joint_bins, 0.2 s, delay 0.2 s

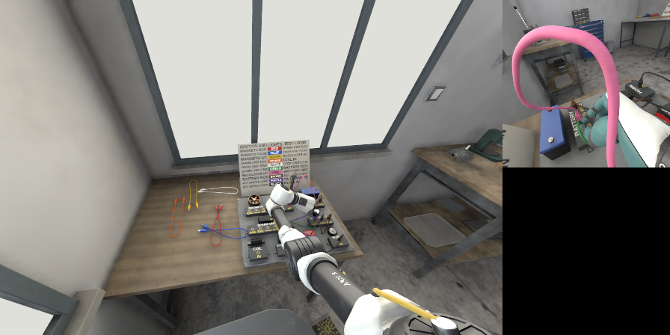R joints 37 5 34 -53 -77 163, 545 -442 73, 50 -50 -71, -71 -71 0, 0, tips 16 42 123, 17 55 124, 7 43 68, -10 40 60, -21 40 55. Torso joints 444. Base. Camera 62 -8 740, 76 -20 -62, -25 -97 1

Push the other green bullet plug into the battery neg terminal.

129 128 126 128 129 129 0 129 125 130 128 130 130 128 128 127 128 129 127 128 128 127 128 128 128 128
